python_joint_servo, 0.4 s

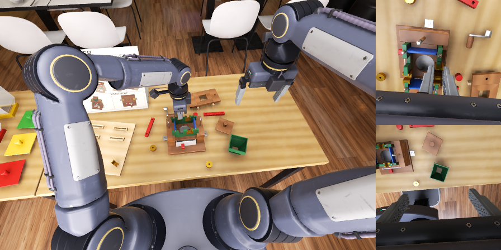R joints 7 0 15 102 -20 81 12, 365 -256 332, 0 0 -100, 0 -100 0, 110. L joints -21 50 13 86 -32 60 -39, 475 -23 139, 0 0 -100, 100 1 0, 14. Torso joints 493. Base. Camera 42 -9 733, 53 -6 -84, -11 -99 0
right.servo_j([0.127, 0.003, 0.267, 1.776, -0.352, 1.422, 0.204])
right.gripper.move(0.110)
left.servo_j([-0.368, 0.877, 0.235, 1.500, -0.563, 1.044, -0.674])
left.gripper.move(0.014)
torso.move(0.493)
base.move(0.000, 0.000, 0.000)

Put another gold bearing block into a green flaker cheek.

left.servo_j([-0.366, 0.874, 0.235, 1.502, -0.563, 1.044, -0.676])
left.gripper.move(0.000)
